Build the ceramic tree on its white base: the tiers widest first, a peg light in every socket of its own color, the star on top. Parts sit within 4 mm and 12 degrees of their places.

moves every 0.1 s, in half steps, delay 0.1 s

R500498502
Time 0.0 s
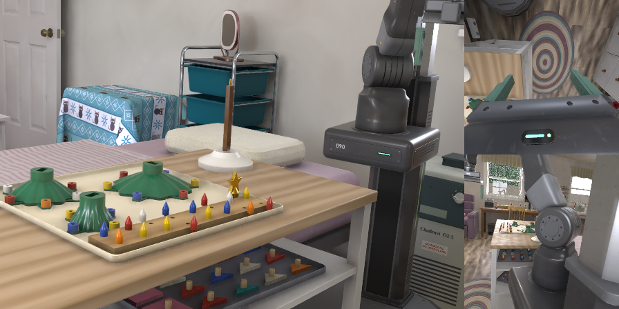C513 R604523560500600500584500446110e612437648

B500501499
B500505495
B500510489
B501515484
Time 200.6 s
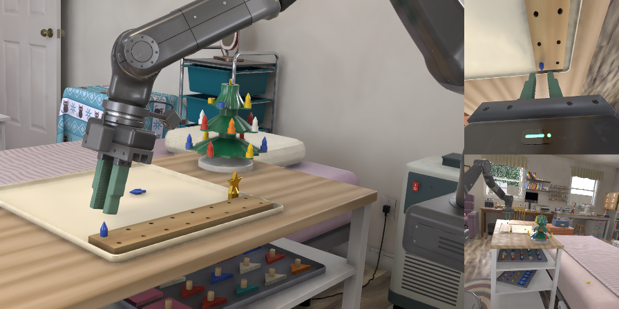C513 R452577471483597483571500429022e537465486

R502500500500536500500
R502502502500536500500
R502500500500536500500
R502500500500536500500
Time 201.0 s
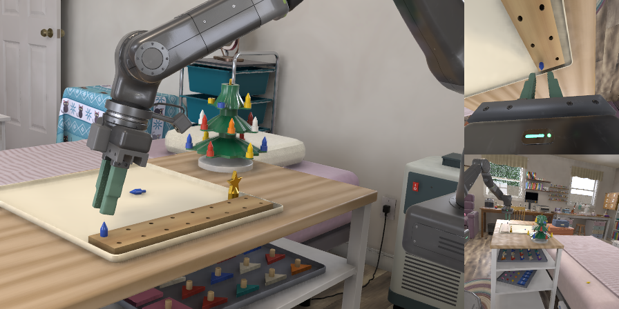C513 R452577471479597488548500412022e538464485

R502502500500536500500
R502502502500538502500
R502500502502538502500
R502500500500536500500
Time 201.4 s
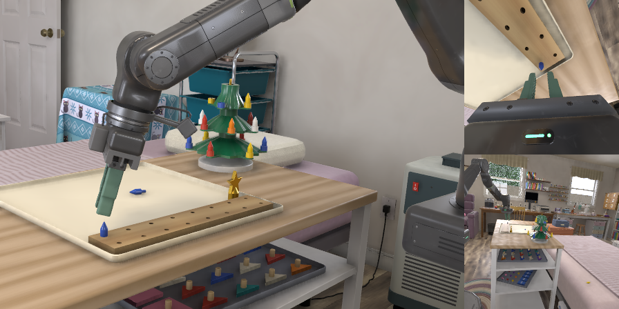C513 R452577471476597495521500402022e539464483

R502502500500536500500
R502502502500536500500
R504502501500536500500
R504502501500536500500
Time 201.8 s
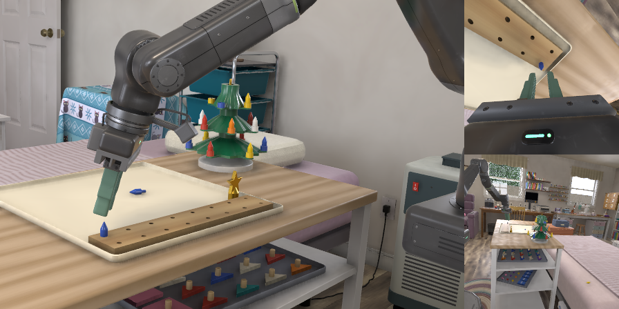C513 R452577471475597501494500400022e539464480

R502502500500536500500
R502500502500534500500
R504502501500526500500
R502502500500518502500
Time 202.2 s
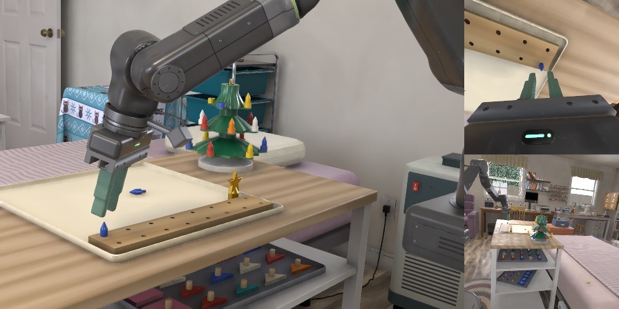C513 R452577471477597508468500405022e539466479

hold
R502500502500502500500
hold
hold
R502512500
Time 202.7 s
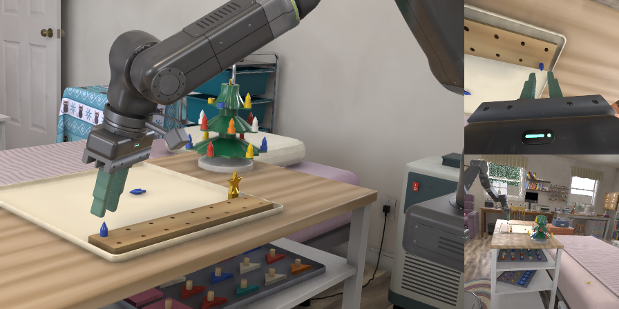C513 R452577471477597509462500407022e539466478

R504524499
R504530499
R502528500
R502520500
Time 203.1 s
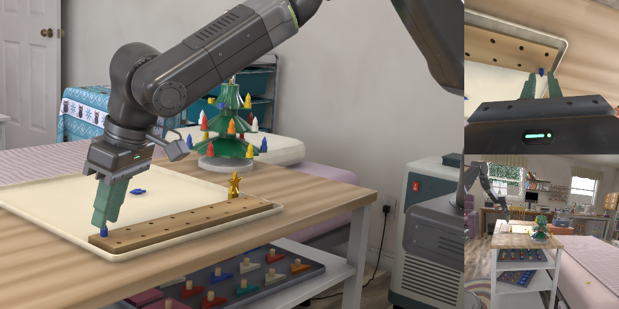C513 R452582471477597509462500407022e537468477

R502512500500500500487
R502508500
hold
hold
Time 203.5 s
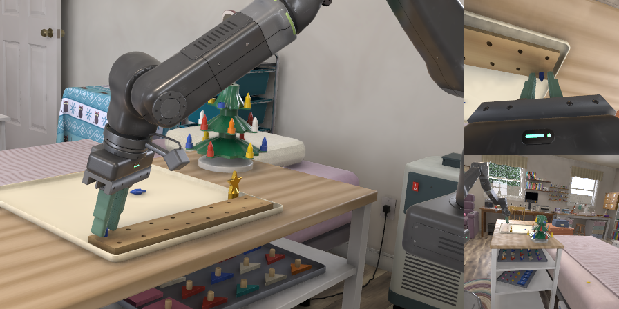C513 R452585471477597509462500407021e536470477

hold
hold
R502502500500500500497
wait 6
R502484500
R503462505500502500500
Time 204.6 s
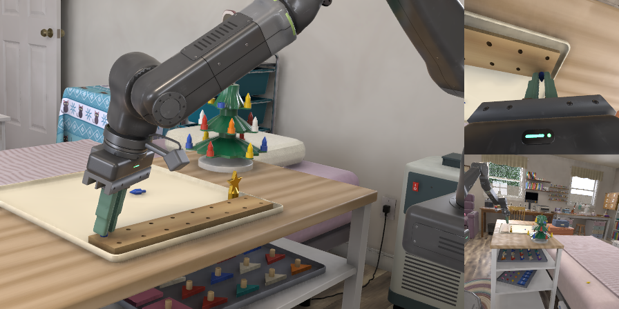C513 R452585471477597509462500407010e536470477

R508442527500510500500
R517432551500518500500
R525438571500526500500
R528448584500532500500
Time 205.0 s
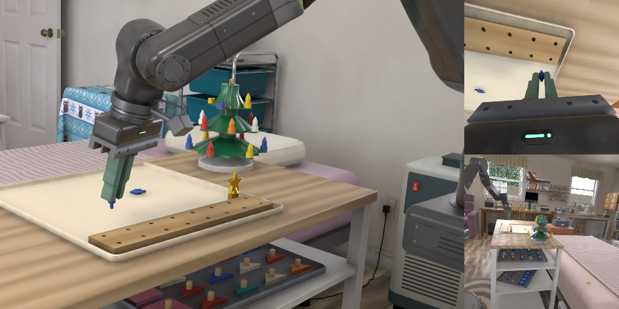C513 R454574477478597511456500410010e541462481

R530460593500534500500
R532468595500536500500
R532472593502536500500
R532474593502536500500
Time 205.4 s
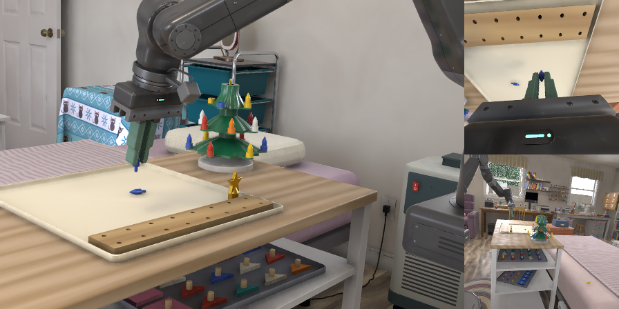C513 R461563499482597516431500427010e546454491

R532476595500536500500
R532476595500536500500
R532476593500536500500
R532476593500534500500
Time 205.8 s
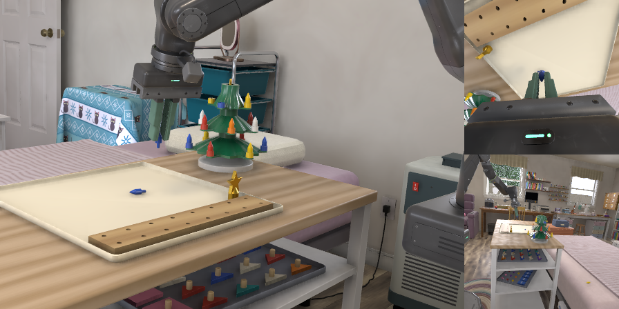C513 R468557520487597521414500449010e550449500

R534476594500534498500
R534476594502536498500
R532476593502536500500
R532476592500536500500
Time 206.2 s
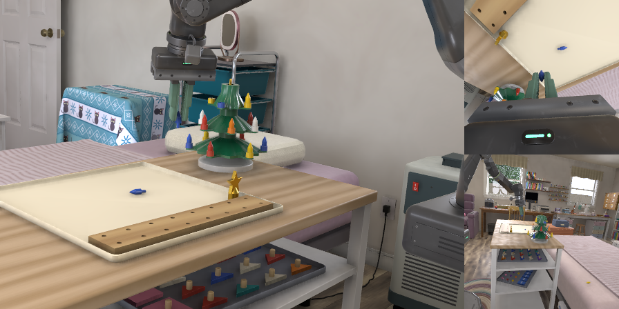C513 R474552541494597524403500474010e554446509

R534476592500536500500
R532476593502536500500
R534476594502536500500
R534478594500534500500
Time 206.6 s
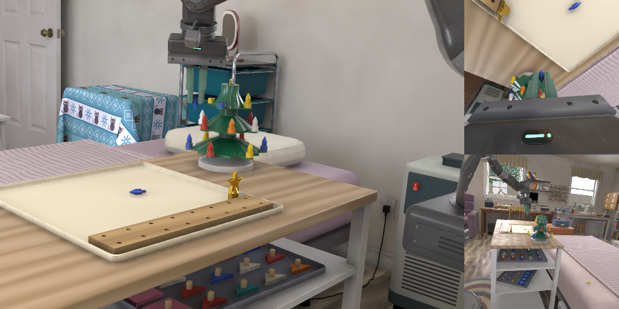C513 R481546562500597525400500501010e556445518

R534480596500534500500
R535484596502534500500
R536492594502530500500
R535498588500524498500
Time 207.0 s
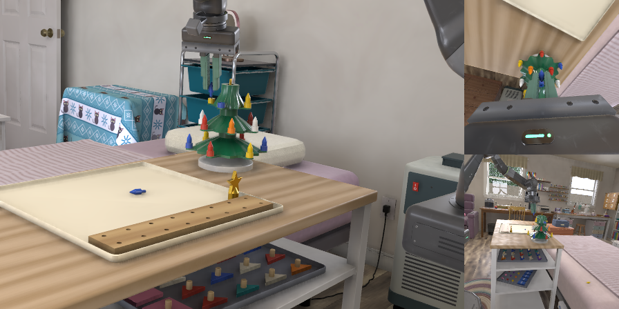C513 R488542584506597524404500527010e557446528

R528506568500516498500
R519510543502510500500
R510508521
R505504505500500500500
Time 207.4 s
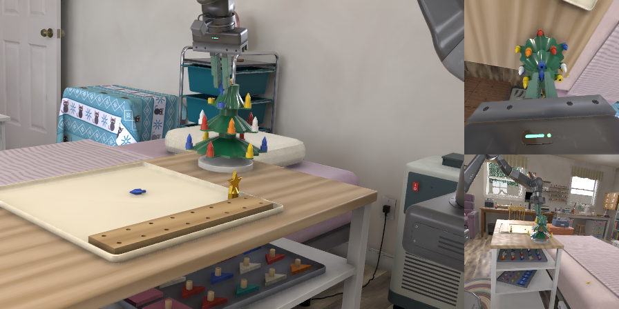C513 R493543597509597523408500538010e556448536

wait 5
R502500498
hold
hold
R502512498
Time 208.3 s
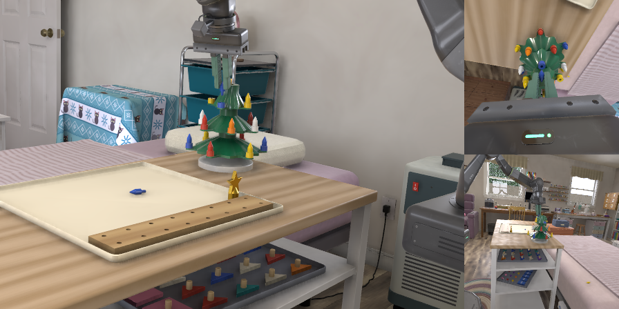C513 R493544597510597523407500538010e556448536

R500524498
R500522500
R502512500
hold
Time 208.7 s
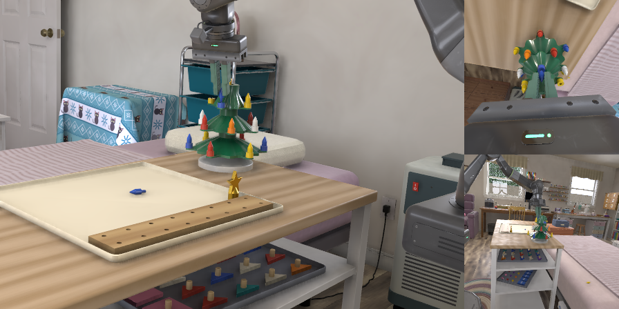C513 R493547597510597523407500538010e555449536

R504504499
R502506498
R502506500
R502506500
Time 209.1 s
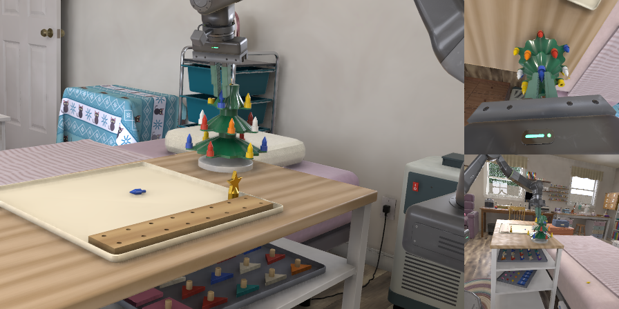C513 R493548597510597523407500538010e555450537

R502508498
R502508498
hold
hold
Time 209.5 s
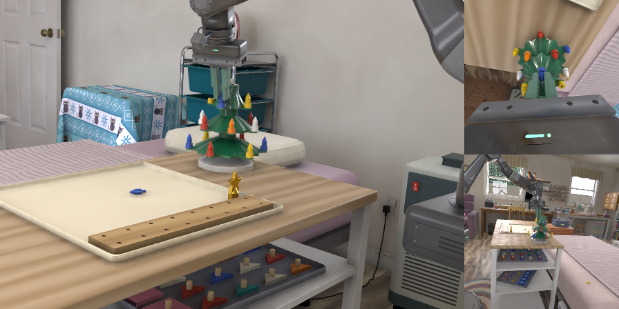C513 R493550597510597523407500538010e554450537

R502502500
hold
hold
R502500498500500500512
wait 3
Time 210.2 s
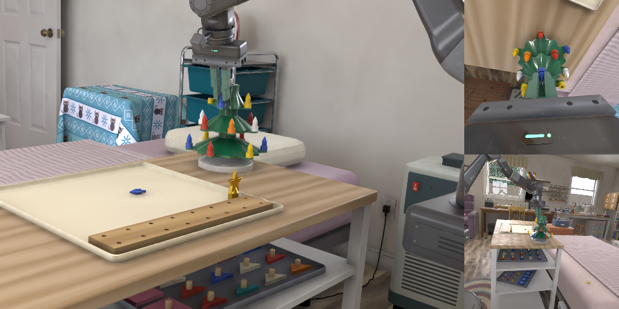C513 R493550597510597523407500538010e554450537

hold
hold
R502498498
R498488489
R491478475
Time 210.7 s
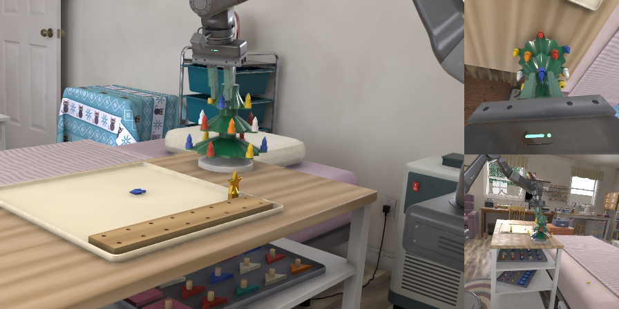C513 R493549596510597523407500538022e554450537

R481480459502506500500
R472488442504514499500
R461504430507522495500
R454520422510528494500
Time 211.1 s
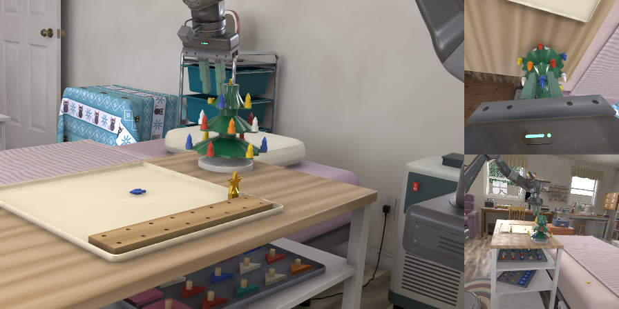C513 R488546586512596524410500544022e553449532

R452534421510530494500
R454540424510532494500
R455544426510532494500
R455546426510532494500
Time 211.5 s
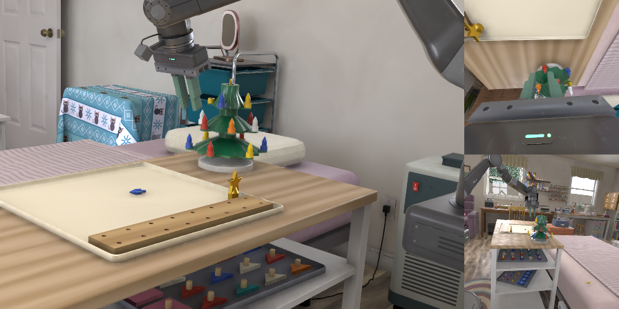C513 R477553569523593527424500564022e542457524

R457546427508532492500
R457548427506532491500
R457550427506532491500
R459552429506530491500
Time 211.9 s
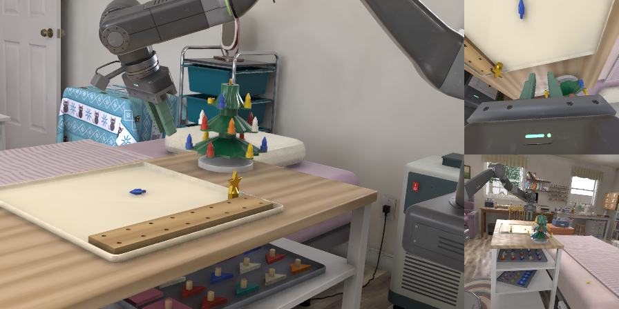C513 R466564552536590526442500581022e528472517

R460556431506528491500
R464556441504526491500
R477550458501518494500
R489538477500510498500
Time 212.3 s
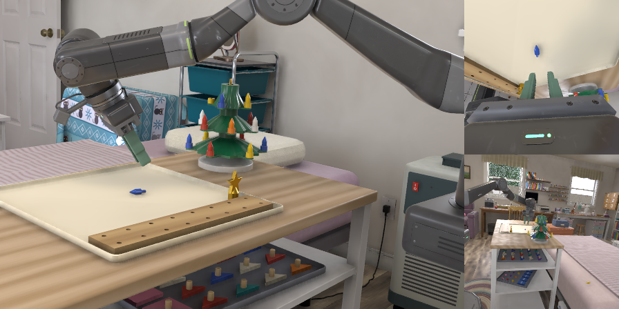C513 R457576538548585521460500592022e516494510

R498520491
hold
hold
hold
hold
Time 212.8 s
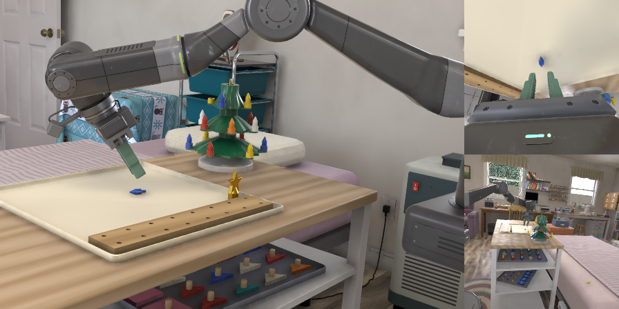C513 R456579536548585520462500593022e514500509

hold
hold
R504498501
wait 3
R502504500
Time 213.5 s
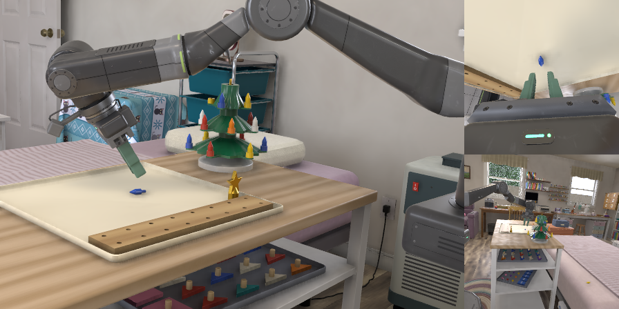C513 R456579536548585520462500593022e514500509

R502508500
R500510500
R500512498
R502512498
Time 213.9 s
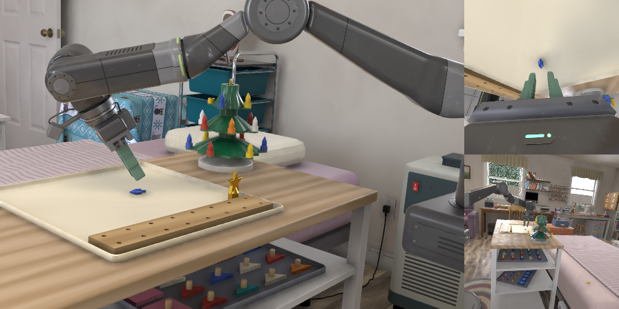C513 R456581537548585520462500593022e514501509

R502510498500498500500
R500510500
R500512500
R502512500
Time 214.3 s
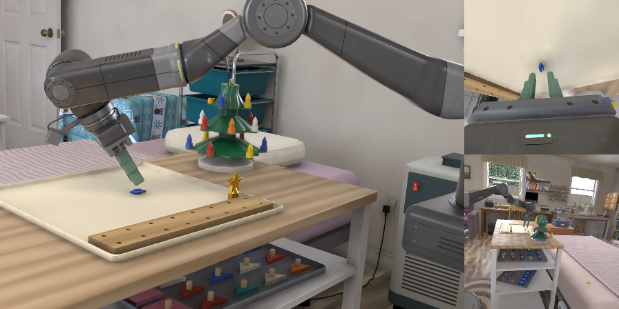C513 R456583536548585520461500592022e513503509

R502512498
R502512498
R502512500
R504510501
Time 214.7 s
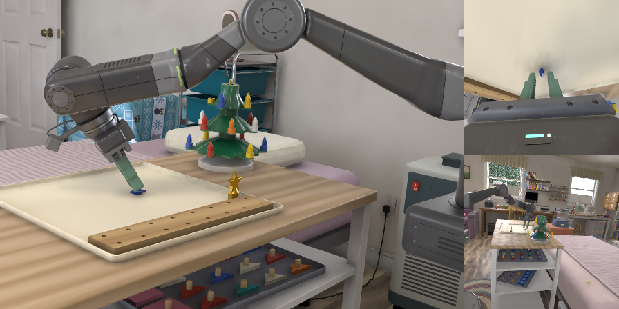C513 R456586536548585520461500592022e513505509

R504510501
R502508500
R502506500
hold
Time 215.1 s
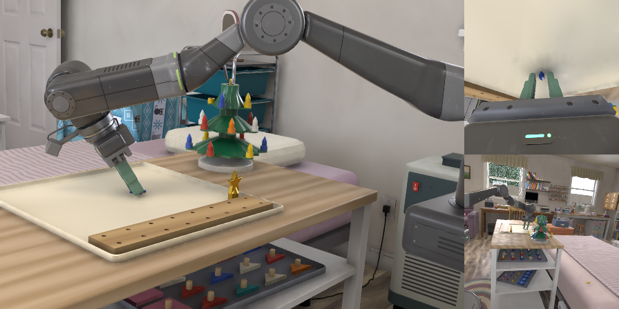C513 R456588536548585520461500592022e512506509

hold
R502500498500500500486
hold
hold
hold
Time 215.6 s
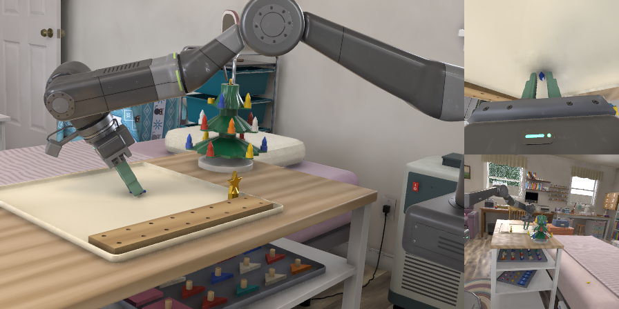C513 R456588536548585520461500592010e512506509

R504500501
hold
hold
hold
R503484495499500504500
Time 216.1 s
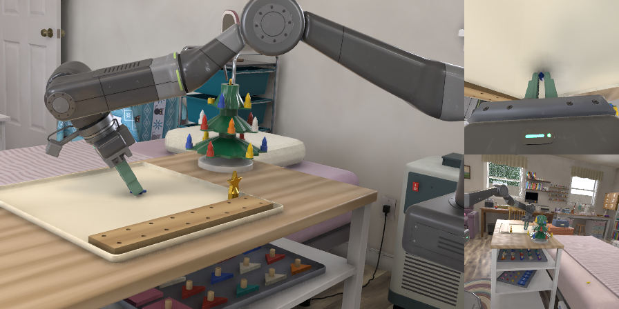C513 R456588536548585520461500592010e512506509

R503470488498498510500
R503468476494498519500
R504476464488496526500
R503482458485496531500
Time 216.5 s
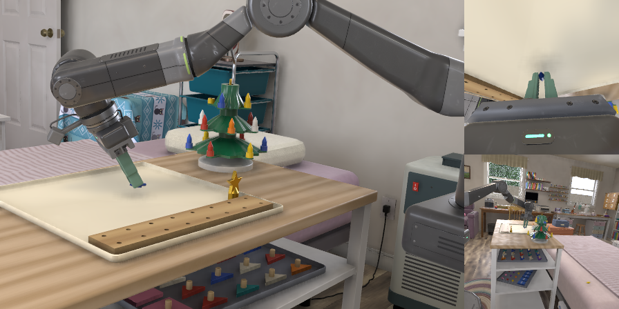C513 R456584534542589518461500592010e516496508

R504486456484496533500
R506490456486496534500
R504492456487496532500
R504492456485494531500
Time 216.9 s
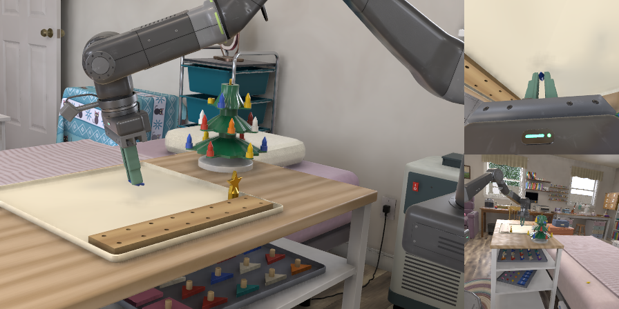C513 R456580524518598509458500591010e525477506

R504492456482494533500
R506492456482496533500
R504494456483496531500
R504494454483496531500
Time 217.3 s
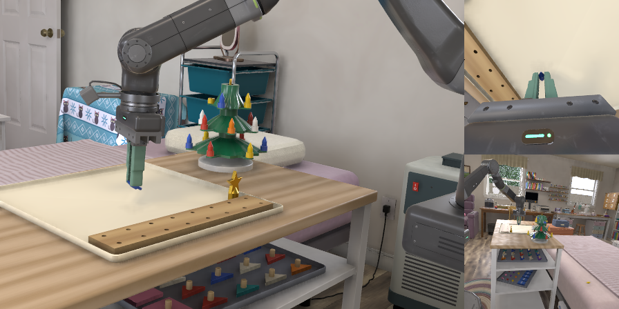C513 R457579514494600497454500589010e534465504

R504494454483496531500
R506494456483496531500
R506494456483494531500
R506494454483494531500
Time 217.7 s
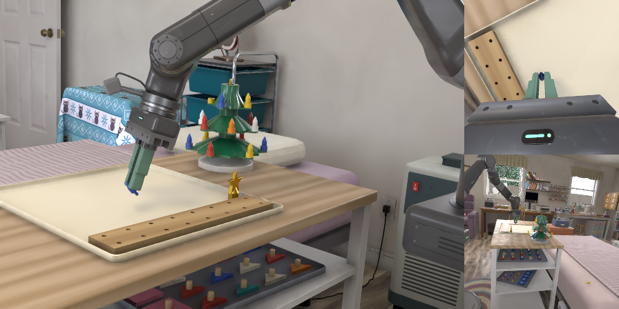C513 R458577504471594483451500587010e541457503

R506494454483496531500
R506494456481496530500
R506496456481494530500
R508498457481494530500
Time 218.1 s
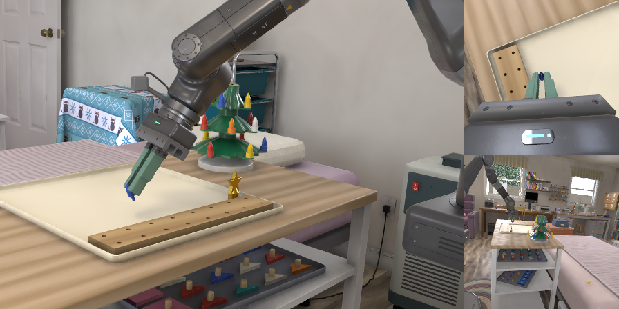C513 R459576494451582470448500586010e544454504

R508500457479496528500
R508504457479494528500
R505506458481494529500
R503512470484496523500
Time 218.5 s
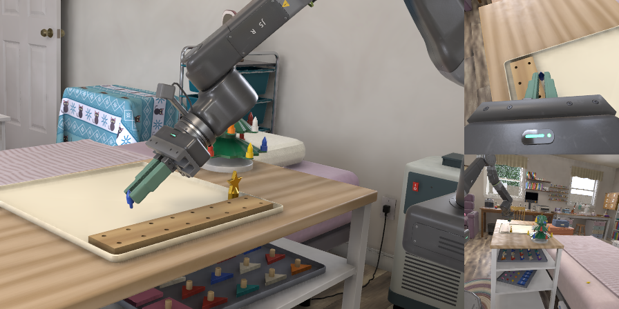C513 R460576485436565458446500584010e542455509

R502518480488496516500
R502514490494498509500
R503506497
hold
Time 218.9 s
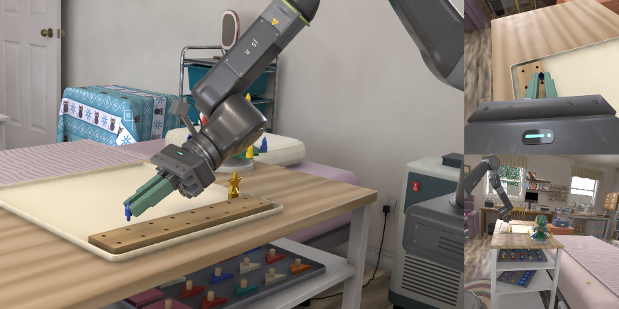C513 R460579480429553453444500583010e537461512

hold
R504510501
R504518501
R504518501
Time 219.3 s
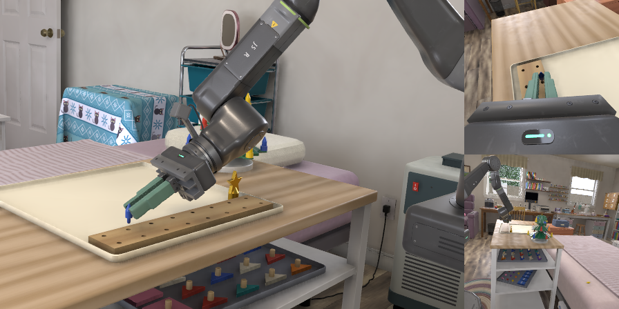C513 R461581480429553453444500583010e536462513

R502510498
R502506498
hold
R502504500
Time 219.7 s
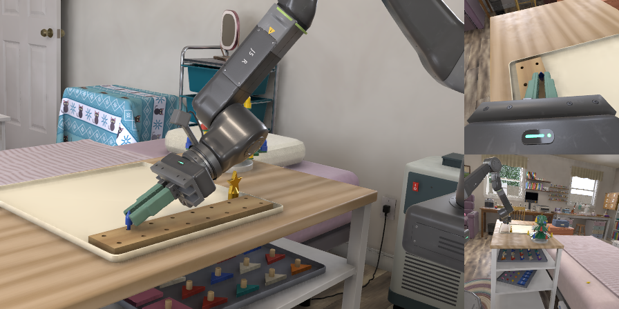C513 R461583480429553453444500583010e535464513

R502506500
R502506500
R504506501
R504506501
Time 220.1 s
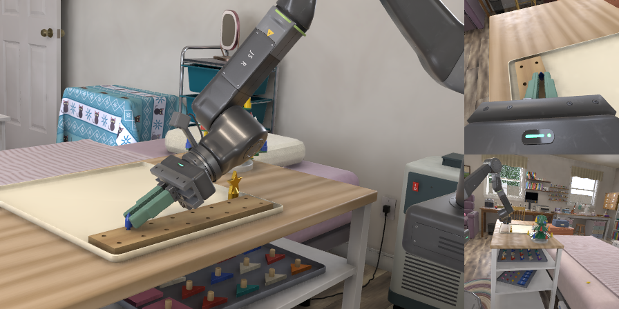C513 R461584480429553452444500583010e534465513

R502506498
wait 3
R502502500500500500512
hold
hold
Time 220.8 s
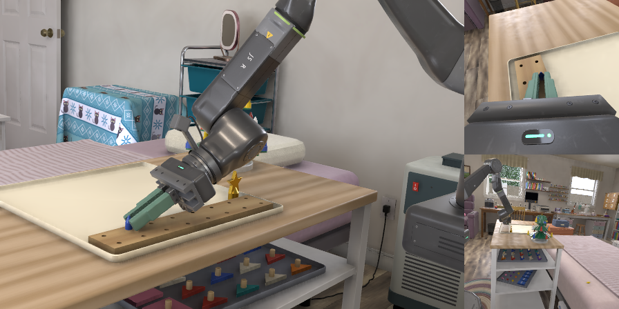C513 R461585480429553452444500583010e533465513

hold
hold
hold
R502494500
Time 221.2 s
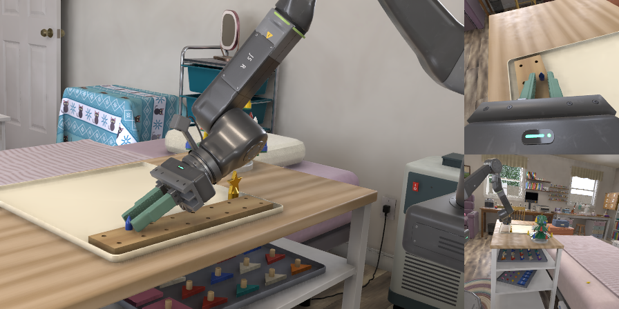C513 R461585480429553452444500583022e533465513

R502482500502500498500
R505480497506498491500
R505490495513494480500
R503498497516494475500
